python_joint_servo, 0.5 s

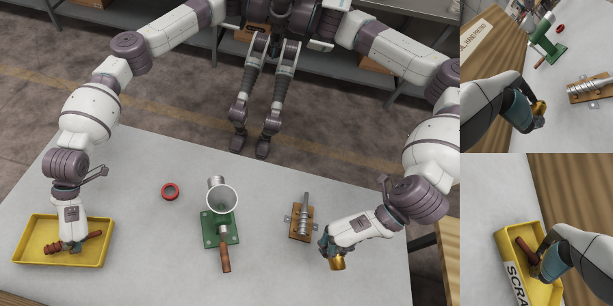R joints 120 32 -82 43 81 -44 -38, 1106 -381 826, 30 -37 -88, 76 65 -1, 11, tips 23 39 153, 23 84 155, 9 55 78. L joints 140 51 -105 75 116 -51 -53, 931 346 927, 26 13 -96, -45 89 0, 16, tips 23 -33 153, 24 -83 155, 9 -56 78. Torso joints 278. Base. Camera 1185 70 1659, -53 -10 -84, -29 96 7
right.servo_j([2.096, 0.556, -1.437, 0.742, 1.408, -0.773, -0.670])
right.gripper.move(0.011)
right.move_thumb(0.023, 0.039, 0.153)
right.move_index(0.023, 0.084, 0.155)
right.move_middle(0.009, 0.055, 0.078)
left.servo_j([2.441, 0.898, -1.826, 1.307, 2.017, -0.895, -0.917])
left.gripper.move(0.016)
left.move_thumb(0.023, -0.033, 0.153)
left.move_index(0.024, -0.083, 0.155)
left.move_middle(0.009, -0.056, 0.078)
torso.move(0.278)
base.move(0.000, 0.000, 0.000)

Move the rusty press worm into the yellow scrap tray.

right.servo_j([2.107, 0.559, -1.434, 0.752, 1.402, -0.786, -0.663])
right.gripper.move(0.014)
right.move_thumb(0.023, 0.036, 0.153)
right.move_index(0.023, 0.087, 0.155)
right.move_middle(0.009, 0.055, 0.079)
left.servo_j([2.444, 0.901, -1.826, 1.312, 2.015, -0.894, -0.914])
left.gripper.move(0.001)
left.move_thumb(0.025, -0.059, 0.145)
left.move_index(0.026, -0.059, 0.147)
